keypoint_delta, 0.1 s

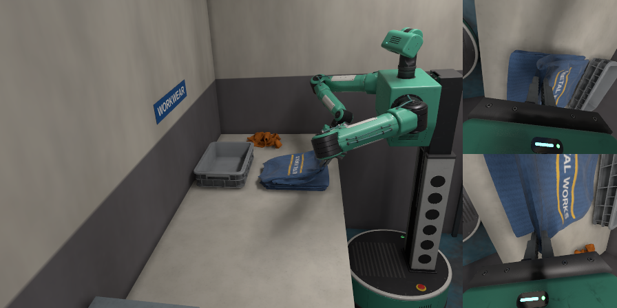R 422 881 1847, -49 86 11, -85 -51 16, 8. L 381 880 1648, -51 86 9, -84 -51 15, 7. Base. Camera 1016, -4 43 90, 100 9 0

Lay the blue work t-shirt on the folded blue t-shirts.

R512517498491494502499498500 L512516497499500502490496504 B500500500
